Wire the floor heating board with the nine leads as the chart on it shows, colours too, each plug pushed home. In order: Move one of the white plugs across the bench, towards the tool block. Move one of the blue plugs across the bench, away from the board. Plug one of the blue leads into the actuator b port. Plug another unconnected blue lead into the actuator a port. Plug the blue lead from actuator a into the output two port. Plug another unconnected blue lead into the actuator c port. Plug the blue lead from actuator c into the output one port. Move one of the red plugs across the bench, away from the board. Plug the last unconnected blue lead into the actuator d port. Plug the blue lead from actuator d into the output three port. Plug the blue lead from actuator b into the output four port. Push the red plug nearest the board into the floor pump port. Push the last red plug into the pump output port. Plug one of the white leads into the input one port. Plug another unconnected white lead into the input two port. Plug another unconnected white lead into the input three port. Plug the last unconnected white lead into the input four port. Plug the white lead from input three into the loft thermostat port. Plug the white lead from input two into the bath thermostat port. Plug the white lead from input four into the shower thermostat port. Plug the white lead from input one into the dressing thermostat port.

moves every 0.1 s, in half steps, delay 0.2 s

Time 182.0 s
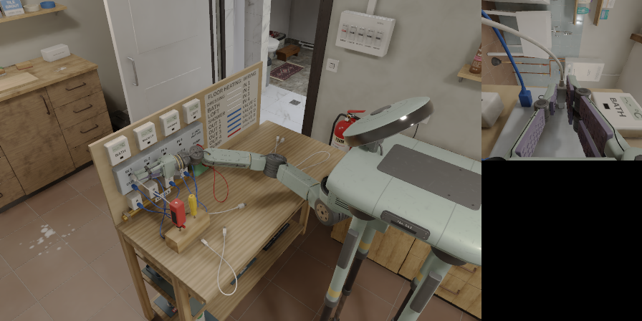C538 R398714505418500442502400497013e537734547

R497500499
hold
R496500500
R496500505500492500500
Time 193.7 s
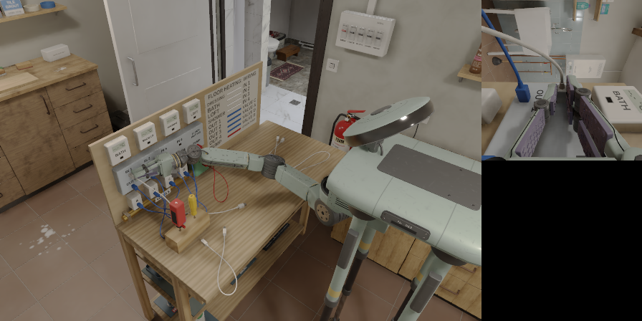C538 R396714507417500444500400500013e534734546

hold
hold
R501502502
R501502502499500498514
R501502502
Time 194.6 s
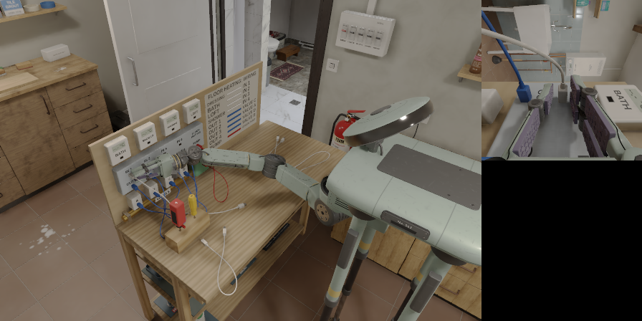C538 R396714507416500446500400500027e535734546

R552496514
R572490504497502499500
R575490493490504499500e578484538
R569500515471512498500e579502533
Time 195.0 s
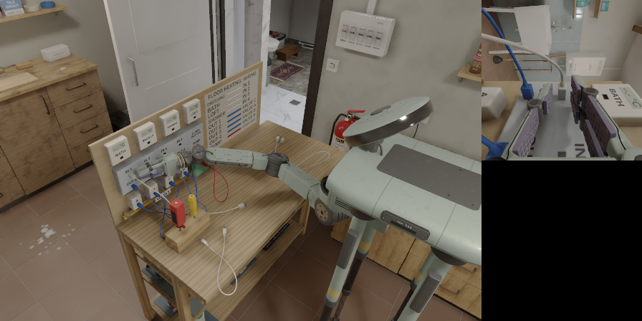C538 R403713509416500446500400501027e545733552

R560510551451520496500e580538523
R567506572434522494500
R578498575424524496500
R587490574417524497500
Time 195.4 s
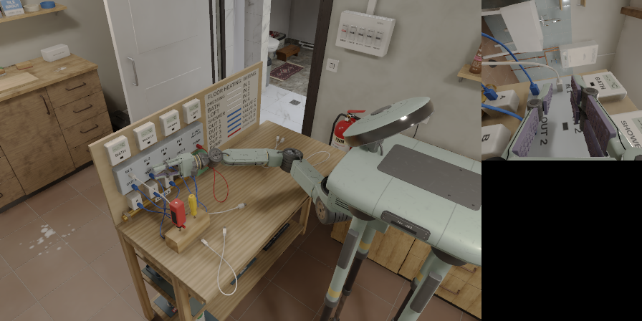C538 R419714516410489458499404528027e564738558

R590490575415524497500
R588492576416522496500
R587498577415524494500e587516494
R584508576417526493500
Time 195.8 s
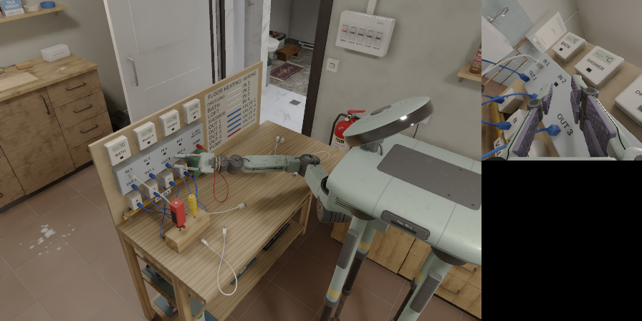C538 R438712532404475488506439579027e586745559

R584518576418526490500
R586530575419528487500
R587542574420532486500
R590554570421536484500e562484487
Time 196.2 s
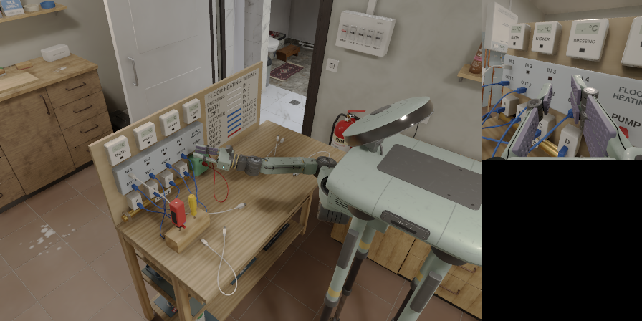C538 R455714547403482517519489597027e600746557

R589558566426538481500e551478489
R593562564430540479500e545466490
R597564559431542478500e541464490
R598560554436542477500e536464491
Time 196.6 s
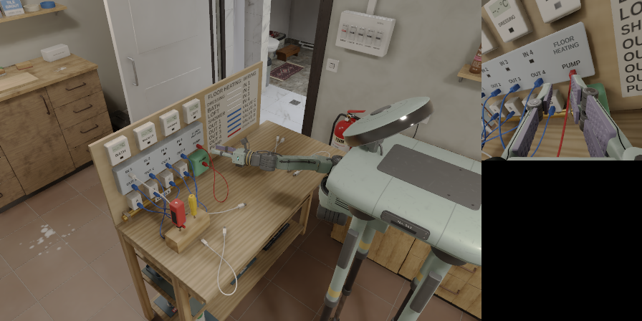C538 R474725562411511544545539580027e614742554

R604556551438544476500
R609550548437548475500
R613542543437548475500
R616534541436546477500
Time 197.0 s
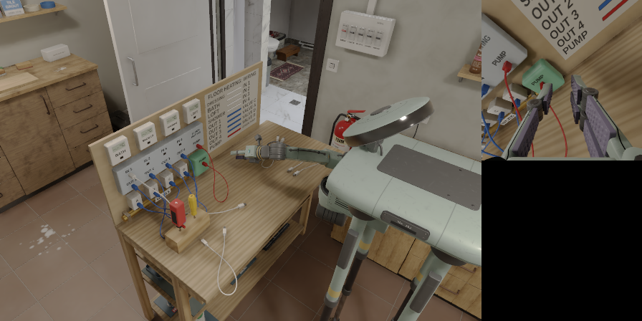C538 R497738575433550554572559535027e624736552

R621526536436546477500
R620518532437544479500e522470490
R622516531436542482500e522472487
R620518527436538486500e524484486
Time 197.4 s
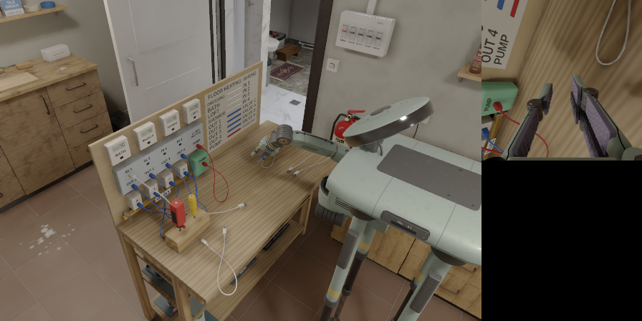C538 R522746583461583541585550480027e629730549

R619524526440534489500e533472481
R613532522447528492500e534468478
R604536520453524495500
R577544513467516496500e521492485
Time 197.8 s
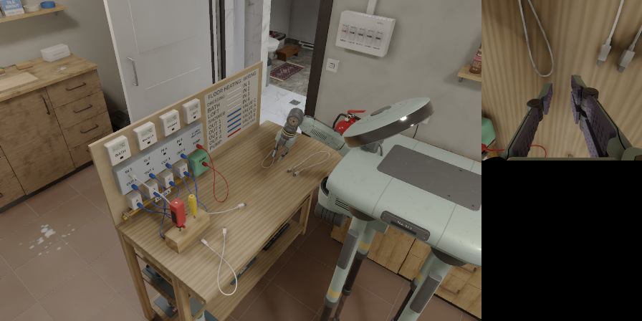C538 R549751589478597506577521439027e636725545

R546542508482510497500e515494489
R520522502492504498500e507496496
R504506500e500500500
R501500502e497500502
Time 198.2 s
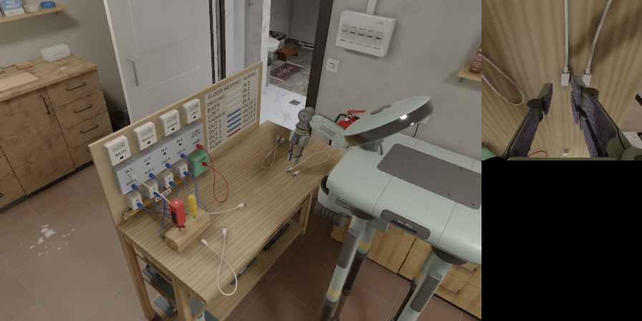C538 R566760592481597483568501427027e641723541

hold
R500504500
R501516497500504500500
R501528497500508500500
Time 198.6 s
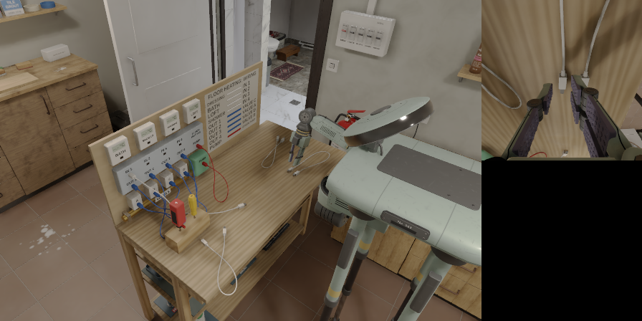C538 R567761592481597482568500427027e641724541

R501536497
R499536498
R500526500
R500514500500500500473
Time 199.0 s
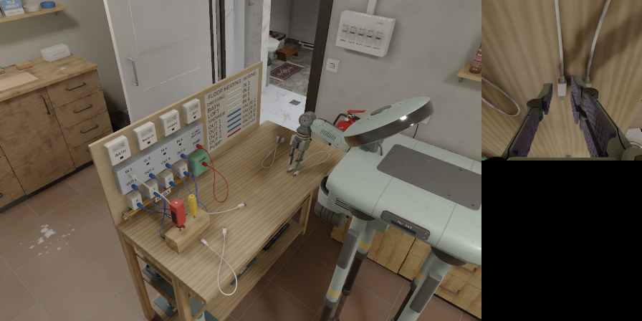C538 R567766591480597483565500424027e643727540

hold
hold
hold
hold
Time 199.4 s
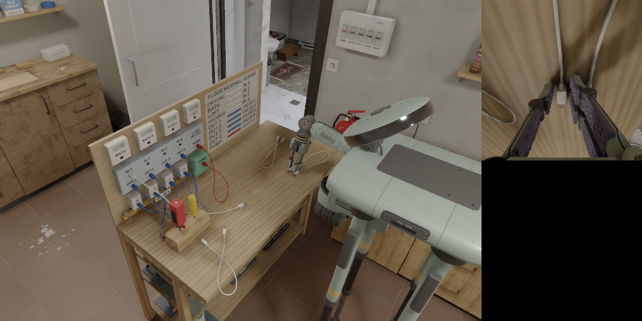C538 R567770591480596483565500424021e643729540

hold
R499496498
R495474496e498480504
R487450489500502500500e498468504
